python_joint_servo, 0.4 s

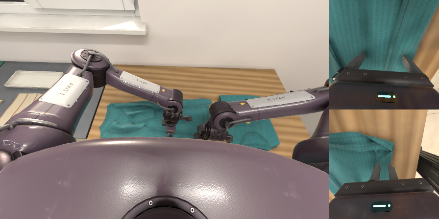R joints 85 49 -124 139 -66 -30 86, 228 -175 63, 0 1 -100, -100 2 0, 22. L joints 80 6 -115 103 -67 -14 96, 305 -23 22, -2 0 -100, -100 1 2, 110. Torso joints 756. Base. Camera 117 1 665, 44 2 -90, 4 -100 0
right.servo_j([1.489, 0.863, -2.159, 2.434, -1.147, -0.520, 1.496])
right.gripper.move(0.022)
left.servo_j([1.397, 0.097, -2.000, 1.795, -1.168, -0.247, 1.670])
left.gripper.move(0.110)
torso.move(0.756)
base.move(0.000, 0.000, 0.000)

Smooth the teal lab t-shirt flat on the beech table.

right.servo_j([1.484, 0.856, -2.159, 2.430, -1.145, -0.523, 1.499])
left.servo_j([1.394, 0.098, -2.002, 1.793, -1.164, -0.250, 1.666])
